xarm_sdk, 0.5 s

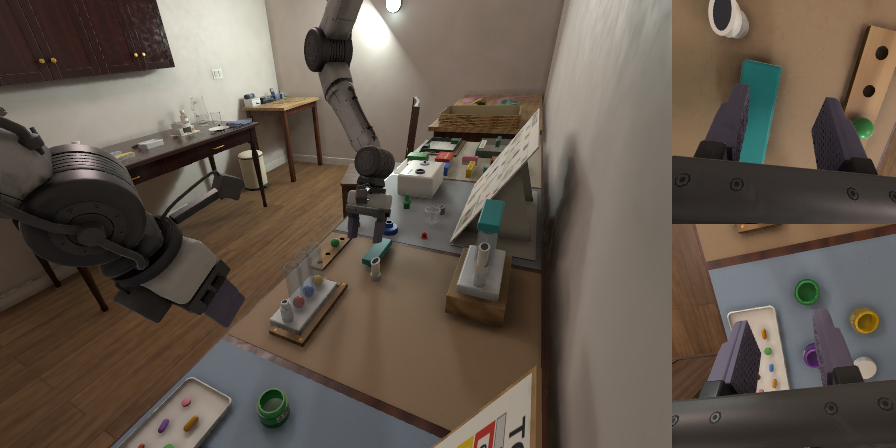R 8 -313 224, -1 42 -91, 100 2 0, 46. L -6 123 68, 1 -42 -91, -100 -3 0, 54. Base. Camera 295 -486 470, -47 75 -47, 87 49 -8
right.set_servo_cartesian([8.1, -313.3, 224.2, -179.9, -25.0, 91.2])
right.set_gripper_position(412)
left.set_servo_cartesian([-5.7, 122.8, 68.1, 179.9, -24.8, -88.0])
left.set_gripper_position(485)
base.move(0.0, 0.0, 0.0)

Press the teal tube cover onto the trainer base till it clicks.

right.set_servo_cartesian([8.0, -313.3, 224.1, -179.9, -25.0, 91.2])
left.set_servo_cartesian([16.9, 142.7, 26.1, 180.0, -24.8, -89.6])
base.move(0.0, -0.1, 0.0)
